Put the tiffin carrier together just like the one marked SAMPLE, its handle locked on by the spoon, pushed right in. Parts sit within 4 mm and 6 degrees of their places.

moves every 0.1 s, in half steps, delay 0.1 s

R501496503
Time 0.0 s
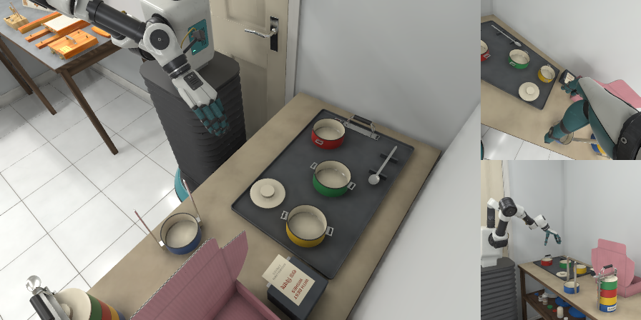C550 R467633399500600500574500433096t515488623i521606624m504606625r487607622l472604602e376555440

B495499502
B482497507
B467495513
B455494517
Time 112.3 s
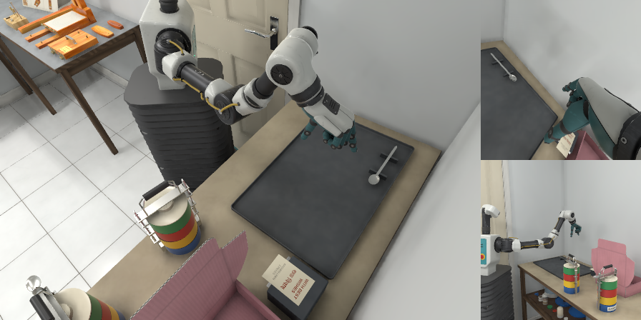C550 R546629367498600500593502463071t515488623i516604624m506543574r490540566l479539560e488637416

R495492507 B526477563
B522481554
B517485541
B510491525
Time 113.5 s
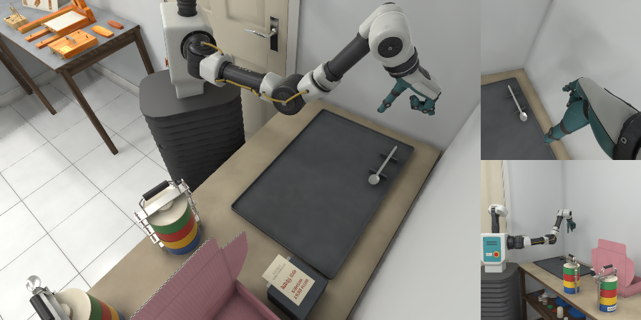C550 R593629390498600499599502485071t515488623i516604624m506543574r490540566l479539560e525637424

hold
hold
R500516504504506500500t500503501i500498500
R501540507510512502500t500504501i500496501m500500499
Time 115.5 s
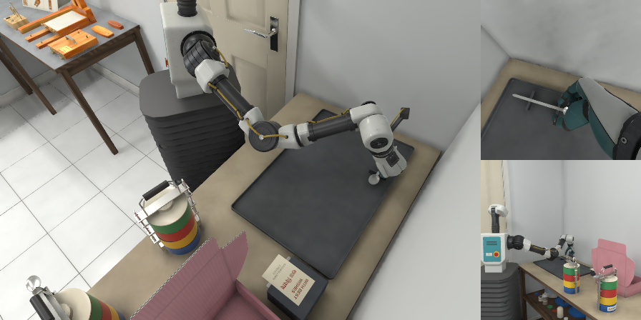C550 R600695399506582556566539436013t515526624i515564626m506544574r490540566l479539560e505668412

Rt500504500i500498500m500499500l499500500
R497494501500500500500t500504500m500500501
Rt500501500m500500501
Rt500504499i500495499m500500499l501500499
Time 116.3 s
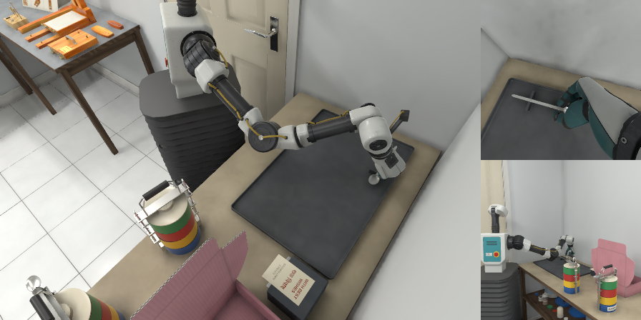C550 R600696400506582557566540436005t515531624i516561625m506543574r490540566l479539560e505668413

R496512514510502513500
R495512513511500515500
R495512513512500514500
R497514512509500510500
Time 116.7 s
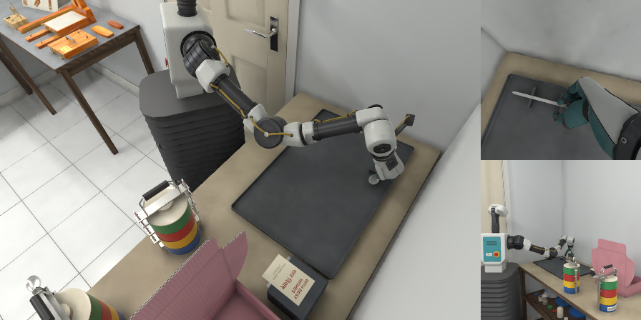C550 R600699402500578563561550438007t515531624i515562625m506543575r490540566l479539560e510667417

R495518507504500506500
R494518504501500503500
R494512500
R493504497
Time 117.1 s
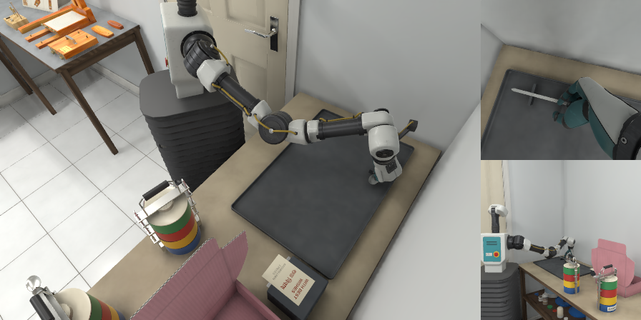C550 R599703403496575566558556441007t515531624i515562625m506543575r490540566l479539560e513666420

R491498496
R491492496
R494486498
R496484500
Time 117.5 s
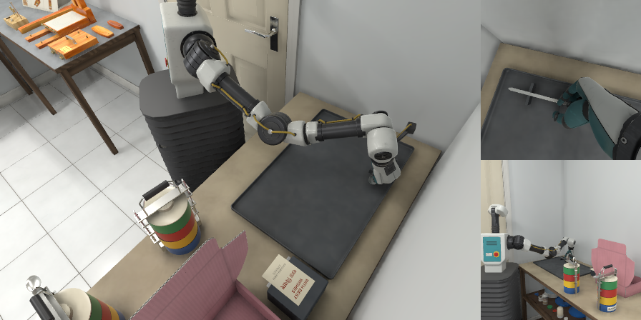C550 R598704402496575566558556441006t515531624i516561625m506543575r490540566l479539560e512667419

R497488503
hold
hold
hold
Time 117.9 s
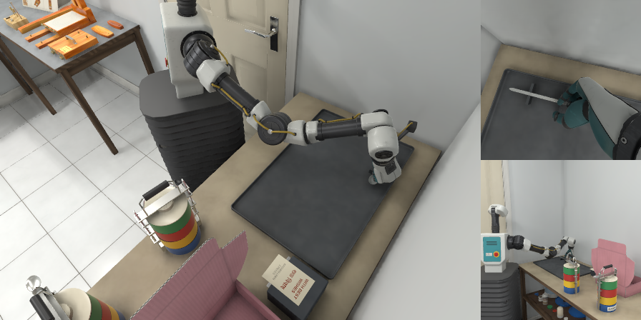C550 R598702402496575566558556441007t515531624i516562625m506543575r490540566l479539560e512666419

R503494514495500496500
R511490526489502491500
R517488537482502486500
R522486546478502484500
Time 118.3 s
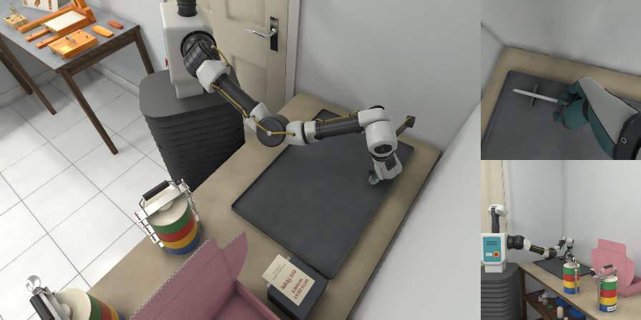C550 R601702405499578562560550437007t515531624i516562625m506543575r490540566l479539560e511668419

R532488557482500486500
R544492566489500489500
R551494569494500493500
R553498570
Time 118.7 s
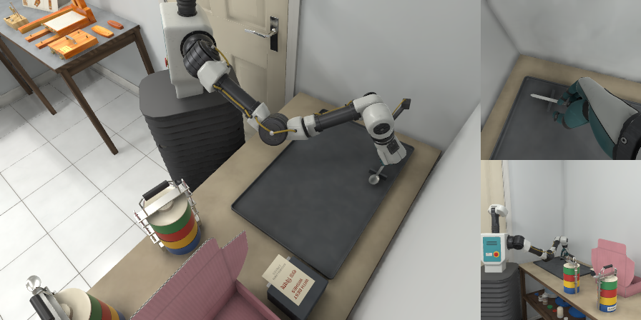C550 R609701417507584553563538432007t515531624i516562625m506543575r490540566l479539560e513674426

R552498567
R550498567
R541504556
R530512543
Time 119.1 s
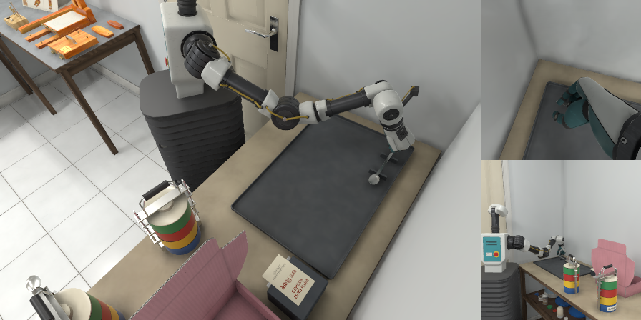C550 R620701430507585553564537432007t515531624i516562625m506543575r490540566l479539560e523671442

R513520521
R500522504
R492514494
R488502493
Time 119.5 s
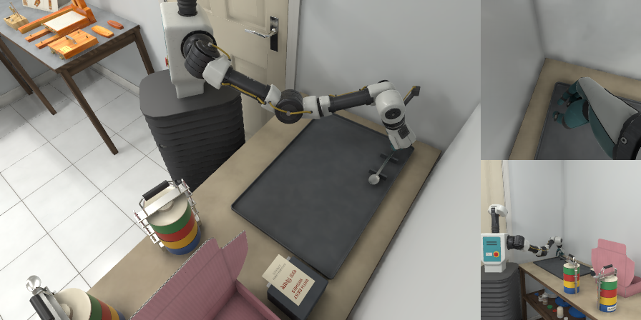C550 R623706434507585553564537432007t515531624i516562625m506543575r490540566l479539560e526669447

R487496490
R489496491
hold
R496496500
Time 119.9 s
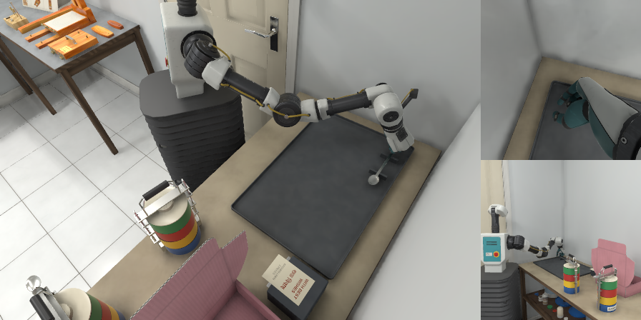C550 R622706432507585553563537432007t515531624i516562625m506543575r490540566l479539560e525671445

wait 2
R496496500
R494496498
R493496497
hold
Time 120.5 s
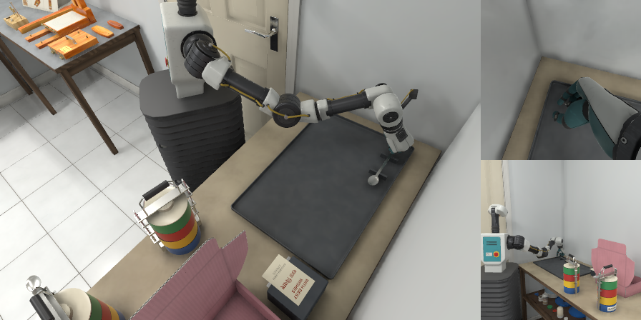C550 R621706431507585553563537432007t515531624i516562625m506543575r490540566l479539560e524671445

R494496500
R496492500
R496482500
R495470496
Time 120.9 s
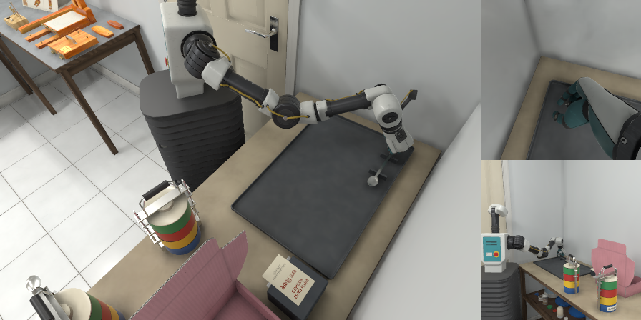C550 R621706431507585553563537432007t515531624i516562625m506543575r490540566l479539560e524672444

R483464480500498500500
R469466461502498501500
R455478442505500504500
R448490428507500503500
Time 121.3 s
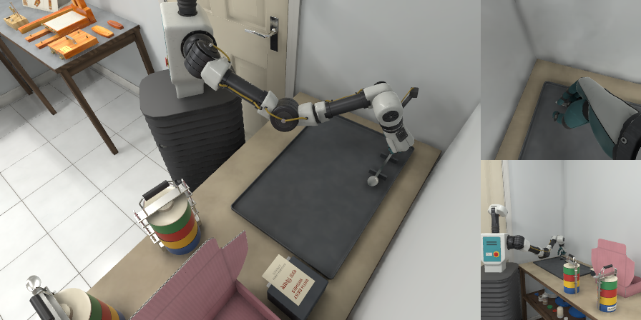C550 R617700425506584553564538433007t515531624i516562625m506543575r490540566l479539560e522671440

R444498422507500503500
R443500420507498503500
R444498422507498503500
R447498426507500503500
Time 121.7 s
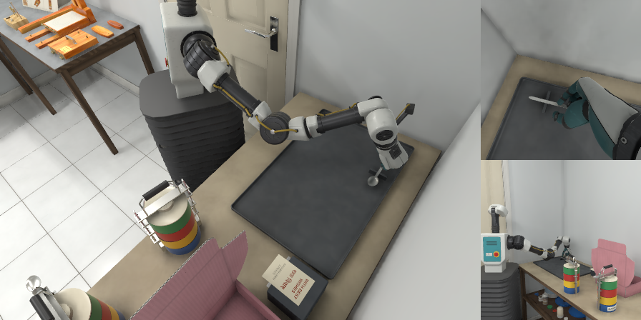C550 R606700409504582558563543435007t515531624i516562625m506543575r490540566l479539560e514671425

R456498440506500502500
R467496456504500502500
R481496477
R492496494502500501500
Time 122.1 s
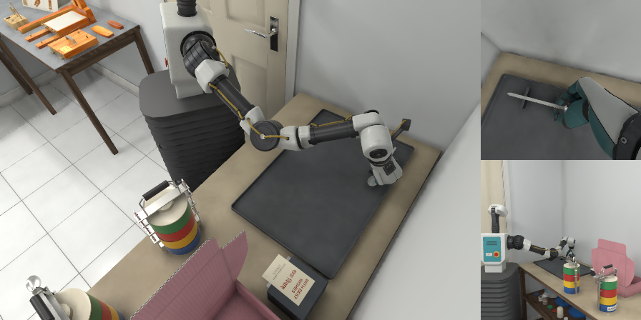C550 R598701397503580561562546437007t515531624i516562625m506543575r490540566l479539560e506668414

hold
hold
hold
R498502495503500503500
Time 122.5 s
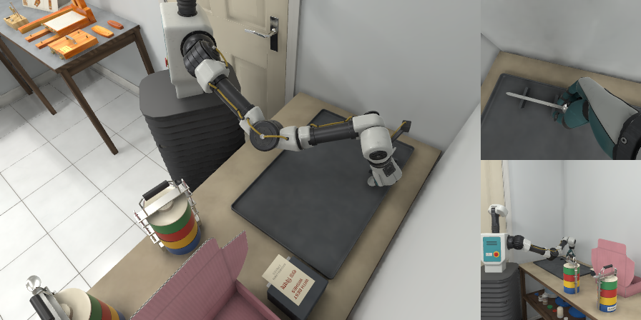C550 R598701397502579561562547437007t515531624i516562625m506543575r490540566l479539560e506667413

R500508494505500509500
R502514494508500512500
R502516501508498512500
R497518503506498507500
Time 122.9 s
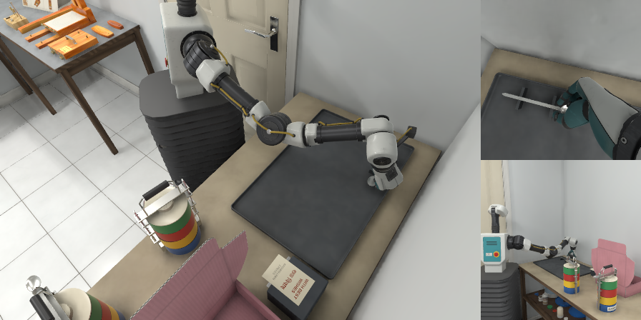C550 R598703395497576565559554440007t515531624i516562625m506543575r490540566l479539560e512665417

R493518506503500503500
R490516504
R491510507
R491504505
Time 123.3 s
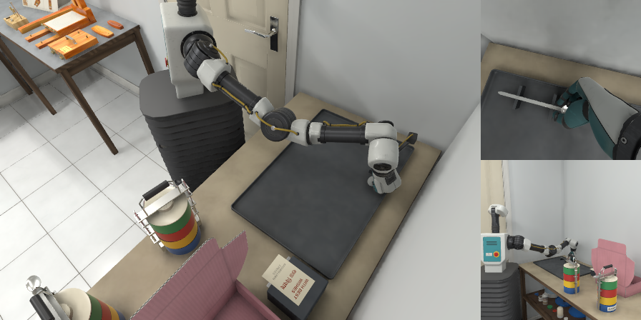C550 R598708396495574567558557441007t515531624i516562625m506543575r490540566l479539560e515663420

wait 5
R495494502
hold
hold
hold
Rt500505500i500495500
hold
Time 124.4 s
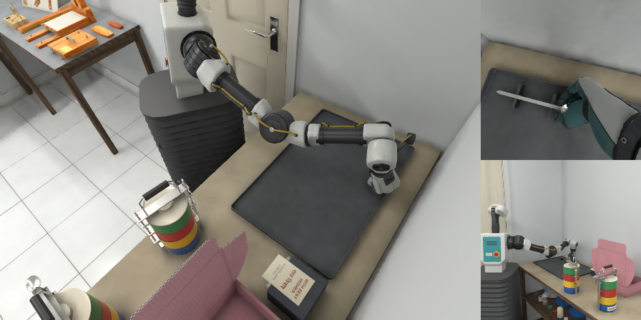C550 R597708396495574567558556441007t515531624i516562625m506543575r490540566l479539560e514664420

Ri501495500
Rt500504500i501495500
Rt500504500i501495500
Rt500501500i500496500
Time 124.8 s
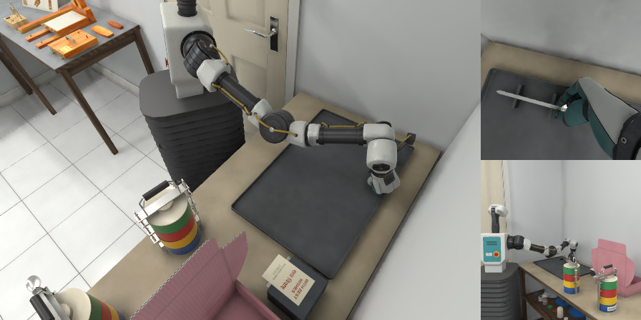C550 R597708396495574567558556441000t515536624i516557626m506543575r490540566l479539560e514664420

Rt500504498i500496498m500500499r500500499
Rt501509497i502490496m500500497r500500497l500500498
Rt501512496i502488495l501500497
Ri502490497m500500497r500500497
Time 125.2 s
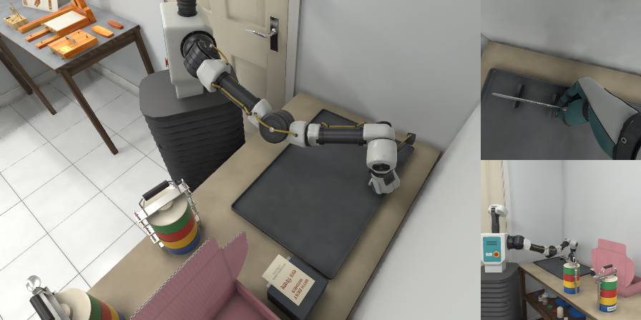C550 R597708396495574567558556441000t515538624i517552625m506543574r490540565l479539559e514664420

Rm500500497r500500497l501501497
Ri502490496m500500497r500500497
Rm500500497r500500497l500500498
Rm500500497r500500497l500500498
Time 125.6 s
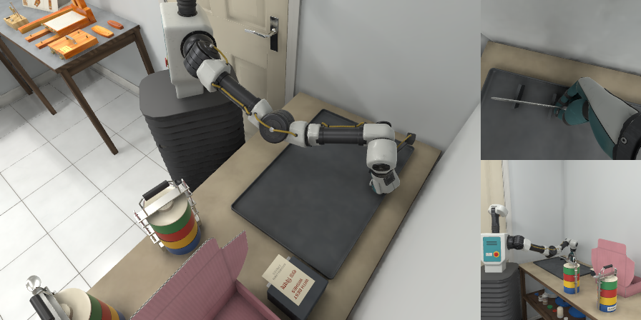C550 R597708396495574567558556441000t515539624i517552625m506543570r490540561l479540555e514664420

hold
R494492504m500500497r500501497l500501498
R494478504t501511497i501489496m500500497l500501498
R495460502t502511496
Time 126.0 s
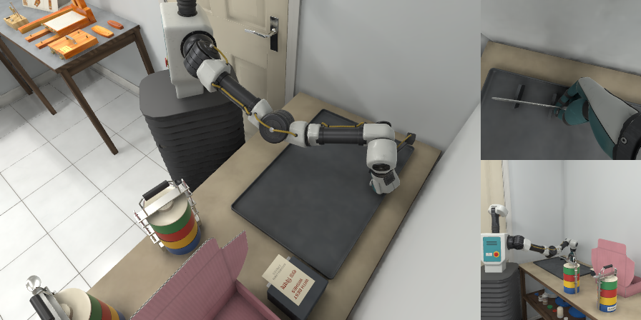C550 R597708397495574567558556441000t515539624i517552625m506543566r491540559l479540553e514664419

R496434500m500501498r499501499l500501499
R497414503
R496396505498496499500
R497392507496490500500m500501499r500501499l500501499
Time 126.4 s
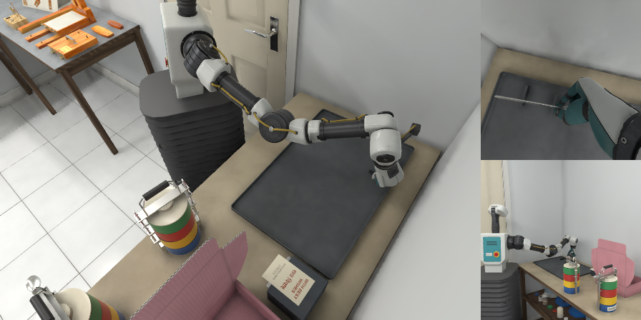C550 R597697396495575566558556441000t515540624i517552625m506544563r490542557l478541551e514661418

R501408513489482500500
R504430521486472498500
R503444523483466499500
R504448521481466499500
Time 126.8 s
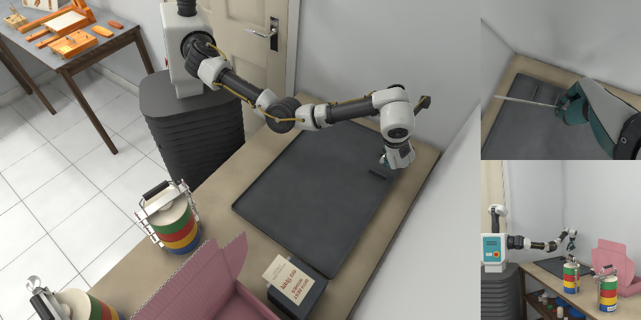C550 R598679398488579560565552445000t515540624i517552625m506545563r490542556l478542551e520653422

R501450522481466499500
R501450522481466499500
R501450522483466499500
R503450523484468497500
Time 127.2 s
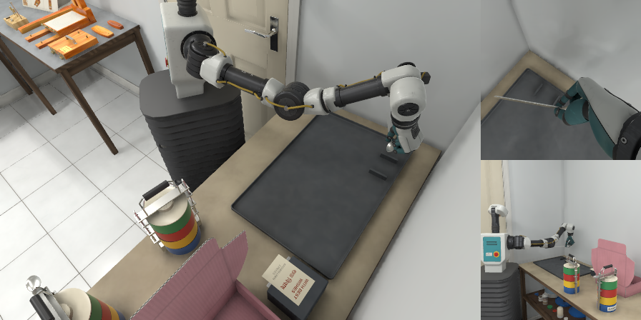C550 R599669402476586545578545456000t515540624i517552625m506545563r490542556l478542551e527645429

R503450523482468497500
R501452522481466499500
R501452524481466499500
R501452524481468499500
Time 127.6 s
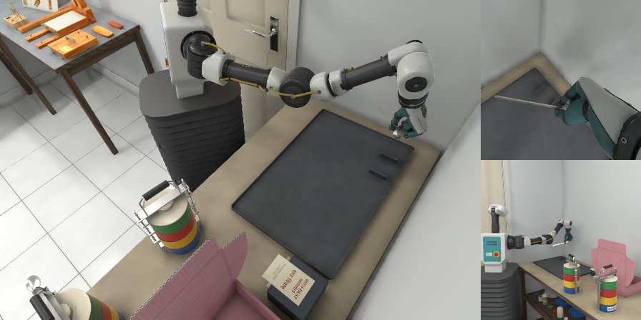C550 R600660405468591527587539471000t515540624i517552625m506545563r490542556l478542551e531638435

R501450522481468499500
R501452522483466499500
R499452523483466499500
R501452524482466497500
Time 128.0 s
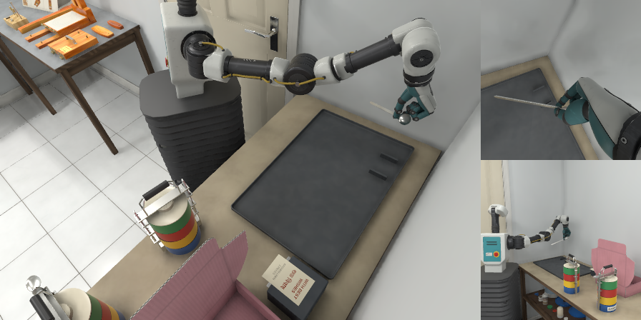C550 R601650408465593506592536487000t515540624i517552625m506545563r490542556l478542551e533631441

R499452523482468497500
R499452523483468499500
R500454522483468499500
R500454522481466499500
